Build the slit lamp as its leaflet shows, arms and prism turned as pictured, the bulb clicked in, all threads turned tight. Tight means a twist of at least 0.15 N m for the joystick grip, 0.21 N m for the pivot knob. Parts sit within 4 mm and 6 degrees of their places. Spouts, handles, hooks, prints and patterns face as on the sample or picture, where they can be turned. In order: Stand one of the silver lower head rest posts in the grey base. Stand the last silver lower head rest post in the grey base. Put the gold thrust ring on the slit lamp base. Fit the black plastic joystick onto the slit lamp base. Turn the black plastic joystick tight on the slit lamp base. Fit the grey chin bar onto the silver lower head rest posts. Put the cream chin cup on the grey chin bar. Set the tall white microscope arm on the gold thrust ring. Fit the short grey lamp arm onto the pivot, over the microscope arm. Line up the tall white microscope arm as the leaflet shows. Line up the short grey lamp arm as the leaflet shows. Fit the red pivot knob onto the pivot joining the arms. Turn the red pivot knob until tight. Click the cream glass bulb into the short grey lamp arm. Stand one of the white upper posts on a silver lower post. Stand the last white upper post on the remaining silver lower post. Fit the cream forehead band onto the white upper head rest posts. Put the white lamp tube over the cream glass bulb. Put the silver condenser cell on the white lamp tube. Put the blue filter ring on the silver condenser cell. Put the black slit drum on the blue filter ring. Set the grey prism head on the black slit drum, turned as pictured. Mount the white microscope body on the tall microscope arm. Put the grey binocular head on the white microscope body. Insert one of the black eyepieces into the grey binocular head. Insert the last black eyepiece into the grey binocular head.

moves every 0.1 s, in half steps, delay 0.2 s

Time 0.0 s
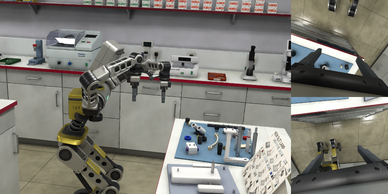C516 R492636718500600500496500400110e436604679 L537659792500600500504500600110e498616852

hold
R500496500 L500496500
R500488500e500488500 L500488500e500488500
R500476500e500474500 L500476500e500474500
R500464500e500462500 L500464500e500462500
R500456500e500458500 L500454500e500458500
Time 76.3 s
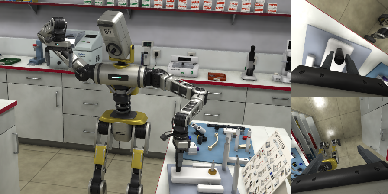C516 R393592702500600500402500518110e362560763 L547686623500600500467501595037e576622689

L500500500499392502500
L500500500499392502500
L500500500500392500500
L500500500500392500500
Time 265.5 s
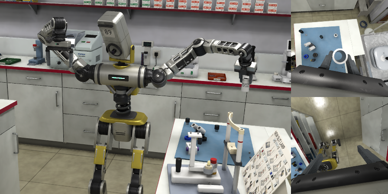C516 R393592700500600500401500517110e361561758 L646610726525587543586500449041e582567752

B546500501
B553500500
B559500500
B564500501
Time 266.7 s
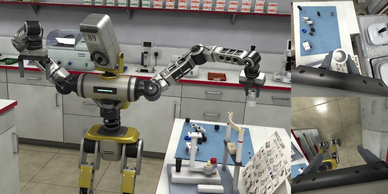C516 R381592624500600500401500516110e349561681 L634610652525587543586500450041e569567676

B553500501
B547500501
B540500500
B533500500
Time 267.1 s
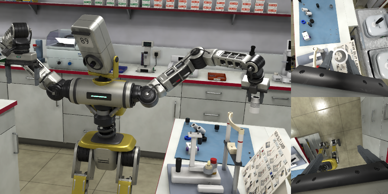C516 R377592599500600500401500516110e345561658 L630610628525587543586500450041e566567653

B524500500
B515500501
hold
hold
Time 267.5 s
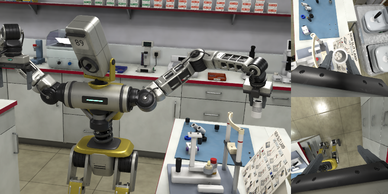C516 R375592586500600500401500516110e343561646 L628610615525587543586501450041e564567642

hold
hold
hold
L479492489
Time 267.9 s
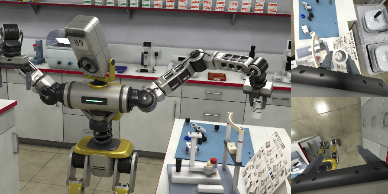C516 R375592586500600500401500516110e343561646 L628610615525587543587500450041e564567642

L457486479497500501500
L432484466497500503500
L416488458497500503500
L410498455497500503500
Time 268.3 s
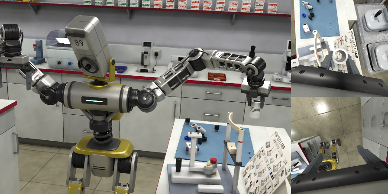C516 R375592586500600500401500516110e343561646 L622608612524587542587500450041e561564644

L411510460
L416526466498500504500
L421540475498500504500
L430556490e503510519
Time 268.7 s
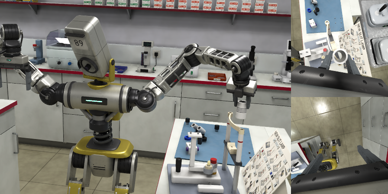C516 R375592586500600500401500516110e343561646 L603608603524588541586500449041e557560645

L439570504e521532528
L450584516e522536529
L458590521500500500500e514524523
L463594525503500499500e509516515
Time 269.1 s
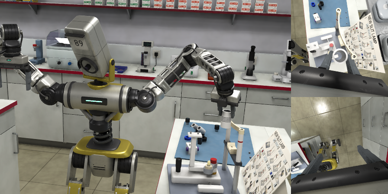C516 R375592586500600500401500516110e343561646 L589621602523589540586501449041e559565650

L467596525503502499500
L476598520503502497500
L483594514503500497500
L490580509503500499500
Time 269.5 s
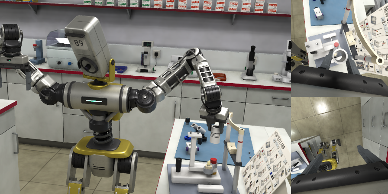C516 R375592586500600500401500516110e343561646 L582642607524588541586501449041e562568651

L494560504503500499500
L497534501
L500514500
L502504501
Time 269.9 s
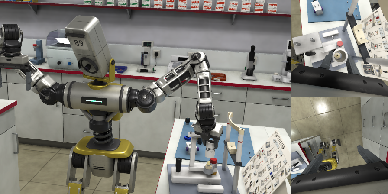C516 R375592586500600500401500516110e343561646 L580658609525586543586501449041e566571645

L500502500
hold
L500500500
hold
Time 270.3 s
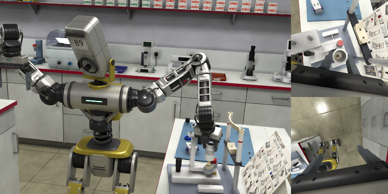C516 R375592586500600500401500516110e343561646 L580659609525587543586501449041e566571645

hold
L501502498
L501504498500502500500
L500510500
L500516500
L500520500
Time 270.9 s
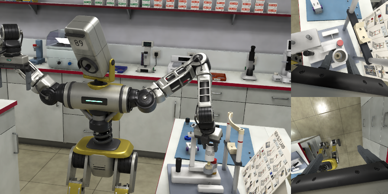C516 R375592586500600500401500516110e343561646 L580660609526586543585500448041e567571645

L500520500
L500518500
L498518499
L500514500
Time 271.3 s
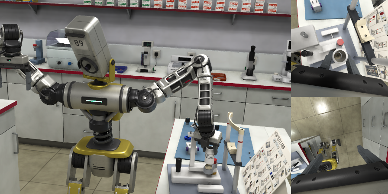C516 R375592586500600500401500516110e343561646 L580664609526586543585501448041e568573643

L500510500
L500506500
L500508500
L500508500e506510501
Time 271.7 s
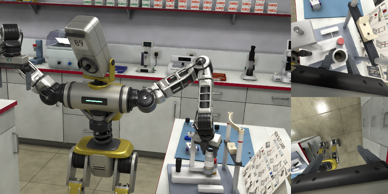C516 R375592586500600500401500516110e343561646 L580667609526586543585501448041e569574641

L500508500
L500508500
L500508500
L500508500
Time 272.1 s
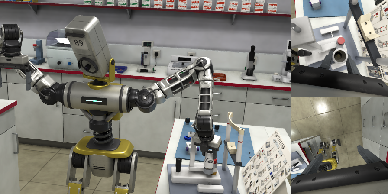C516 R375592586500600500401500516110e343561646 L580668609526587543585501448041e570576641

L500508500
L500506500
hold
hold
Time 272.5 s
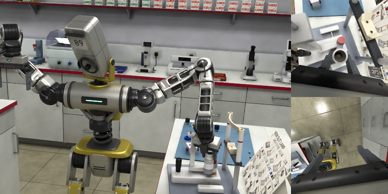C516 R375592586500600500401500516110e343561646 L580670609526586543585501448041e570576640

L500500500500500500510
L500498500
hold
hold
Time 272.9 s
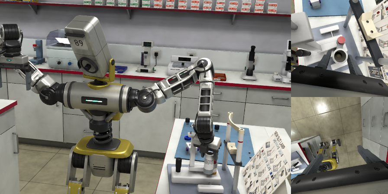C516 R375592586500600500401500516110e343561646 L580670609526586543585500448051e570576641

hold
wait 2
L500480500
L500458500
L502436501500502500500
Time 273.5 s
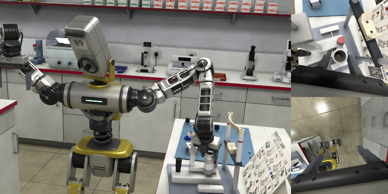C516 R375592586500600500401500516110e343561646 L580668609526586543585500448051e570575641

L503424499499504502500
L507420499498506504500
L512422498498506504500e475484537
L512434497499506502500e488502534
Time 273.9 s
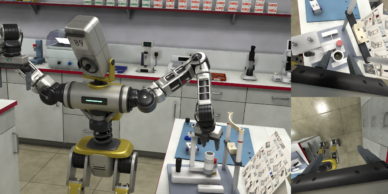C516 R375592586500600500401500516110e343561646 L580653609526587542584501446051e564569648

L510452498499504502500e499514528
L504476500e504514515
L502492501
hold
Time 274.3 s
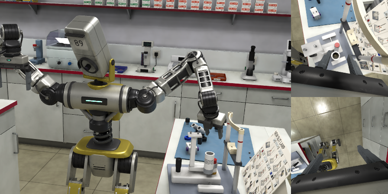C516 R375592586500600500401500516110e343561646 L582642608526588540582502443051e563571654

hold
B499500500
B495500500
B488500500
B478500499
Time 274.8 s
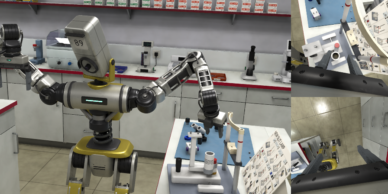C516 R375592587500600500401500516110e343561647 L583642609526588540582502443051e563571655

B469500499
B461500499
B454500499
B447500498
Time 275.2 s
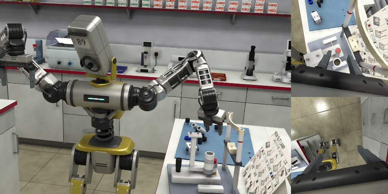C516 R377592599500600500401500516110e345561659 L584642621526588540582502443051e565571667

B441500498
B436500498
B433500498
B431500498
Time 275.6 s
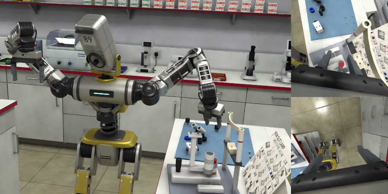C516 R381592624500600500401500516110e349561684 L588642644526588540582502443051e569571691

B430500498
B429500498
B430500498
B433501498
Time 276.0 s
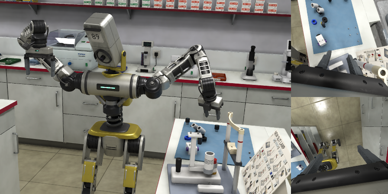C516 R385592654500600500401500517110e354561715 L593642673526588540582502442051e574571720

B437501498
B441500498
B447500499
B453500499
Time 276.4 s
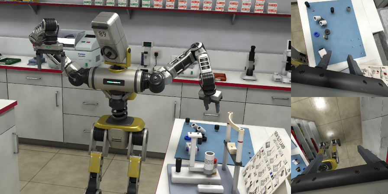C516 R390592682500600500402500518110e359561743 L598642700527588540581502442051e579571746

B461500499
B469500499
B477500499
B486500499
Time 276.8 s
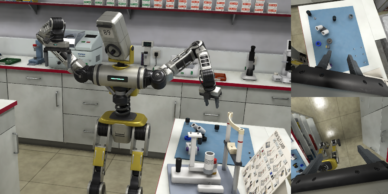C516 R393592700500600500402500518110e362561760 L600642717527588540581502441051e582571763

hold
hold
hold
hold
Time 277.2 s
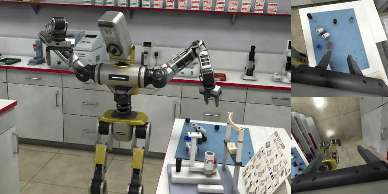C516 R393592703500600500402500518110e363561764 L601642720527588540581502441051e582571766

hold
hold
hold
L518506514501504503500
L538512529503508503500
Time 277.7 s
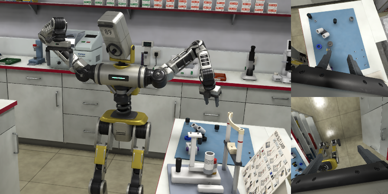C516 R393592703500600500402500518110e363561764 L601642720527588540581502441051e582571766

L557518544502512505500
L571522552503516508507
L580526558503516508500
L582528557504518506500
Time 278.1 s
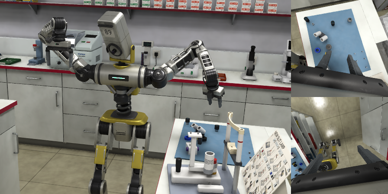C516 R393592703500600500402500518110e363561764 L610645727526588539577506436051e581572772

L584528553502518505500
L585528550501518507500e507526520
L588530549499518506500
L587532546498520506500
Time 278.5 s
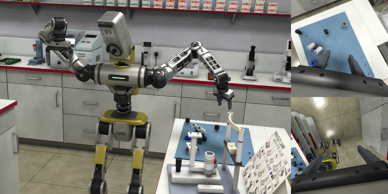C516 R393592703500600500402500518110e363560764 L628651739526589538568511427058e581576777

L584534547497520507500
L579538549497520507500
L573546553493520506500
L564552558491520505500e511554520
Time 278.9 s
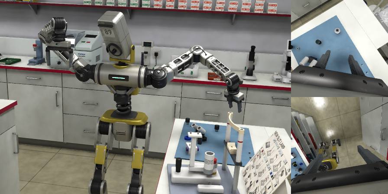C516 R393592703500600500402500518110e363560764 L646658749526591533556514418058e584583778

L550558565491520505500
L540562569491520505500
L531564570489520504500
L526566567488520503500
